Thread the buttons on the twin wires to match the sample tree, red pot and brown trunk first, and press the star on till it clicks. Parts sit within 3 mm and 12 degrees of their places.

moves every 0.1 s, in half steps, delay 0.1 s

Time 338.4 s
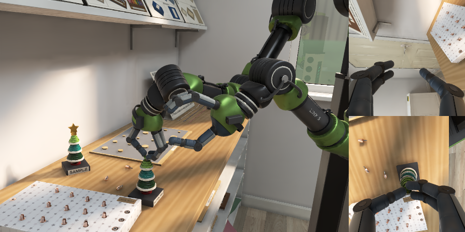C515 R485584443499600506589504455002t500490628i512506630m488513632e565541489 L503543392404513475513599503053t500535645i512465646m488465646e626563424

Rt500502499m500496498
Rt500500499i500501500m500500501
Rt500498500i500502500m500502500
Rt500497500i500504500m500503500
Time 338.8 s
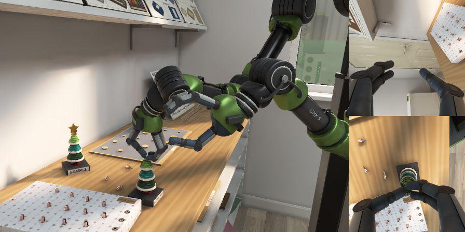C515 R485585443499600506589504455003t500490628i512506630m488513632e565541489 L503543392404513475513599503053t500535645i512465646m488465646e626563424

Rt500496500i500505500m500505499
Rt500493500i500510500m500506499
Rt500494501m500502500
hold
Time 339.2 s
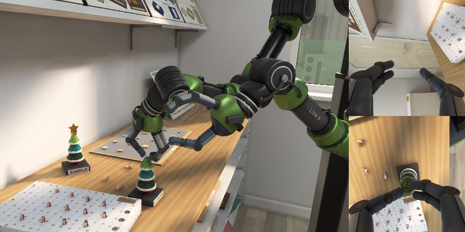C515 R485585443499600506589504455015t500484628i512513630m488518631e565542489 L503543392404513475513599503053t500535645i512465646m488465646e626563424

Rm500499500
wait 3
Rt500497503i500502503m500502502
Rt500485512i500514512m500514511
Rt500465518i500534518m500534517
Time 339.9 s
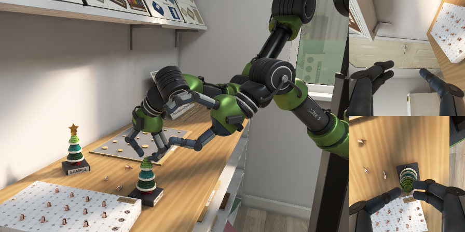C515 R485585443499600506589504455022t500480631i512519632m488519632e565541489 L503543392404513475513599503053t500535645i512465646m488465646e626563424

Rt500453514i500543514m500543514
Rt500460504i500538505m500538505
Rt500477498
Rt500489498i500514498m500514498
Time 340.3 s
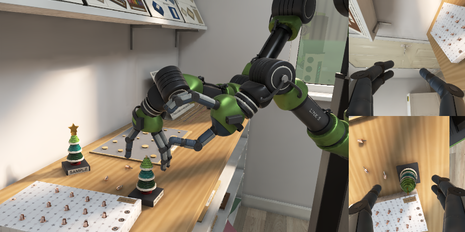C515 R485585443499600506589504455116t500432647i512564649m488564648e565541489 L503543392404513475513599503053t500535645i512465646m488465646e626563424

hold
Ri500504499m500504499
R502492502
R502482502496500498500
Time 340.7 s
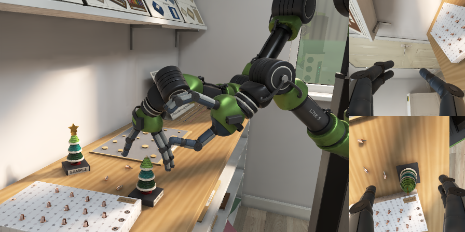C515 R485585443499600506589504455126t500424646i512574647m488574647e565541489 L503543392404513475513599503053t500535645i512465646m488465646e626563424

R501462510492500499500
R498444522488502499500
R494444551490504499500t500503501i500498501m500498501
R489462587492508499500t500507502i500495502m500495502
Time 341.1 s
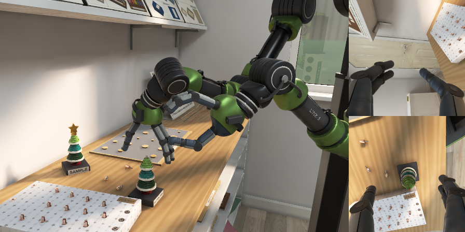C515 R485579445500600502589501455126t500425646i512574647m488574647e565542490 L503543392404513475513599503053t500535645i512465646m488465646e626563424

R483488616496510498500t500505499i500495500m500495500
R480506634500512500500i500497499
R479514638500512500500t500501498i500498499m500498499
R479518640502512500500t500503499i500497499m500497499
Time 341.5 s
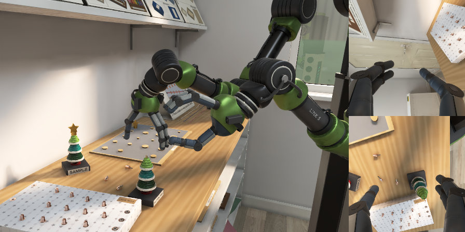C515 R482577462500600500587499450121t500431646i512568647m488568647e565546498 L503543392404513475513599503053t500535645i512465646m488465646e626563424

R479518640500512500500t500505500i500496500m500496500
R481520640500512500500t500505500i500496500m500496500
R479520640500512500500t500507500i500490500m500490500
R479520640502512500500t500505500i500495500
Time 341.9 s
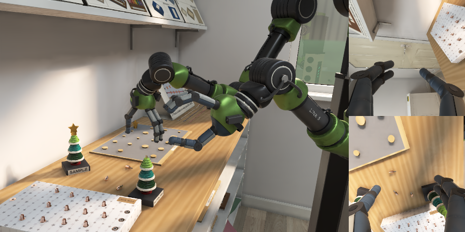C515 R478580484501600499583499444111t500436646i512564647m488564647e567551509 L503543392404513475513599503053t500535645i512465646m488465646e626563424

R479522640502512500500t500511500i500490500m500489500
R479520638500512502500t500504500i500499500m500499500
R479520638500512502500t500509501i500494501m500496501
R481520638500512502500t500505500i500495500m500496500
